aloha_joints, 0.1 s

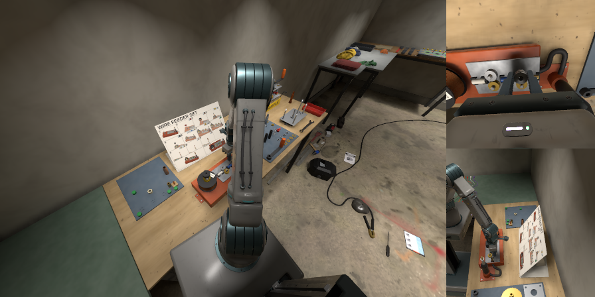R joints 35 32 4 119 -5 29 -39, 432 -231 94, 0 0 -100, 19 -98 0, 29. Torso joints 594. Base. Camera -9 107 765, 57 -36 -73, -54 -84 0
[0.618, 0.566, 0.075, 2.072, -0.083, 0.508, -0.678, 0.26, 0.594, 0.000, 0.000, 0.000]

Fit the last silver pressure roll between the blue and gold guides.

[0.616, 0.578, 0.073, 2.072, -0.084, 0.495, -0.676, 0.13, 0.594, 0.000, 0.000, 0.000]
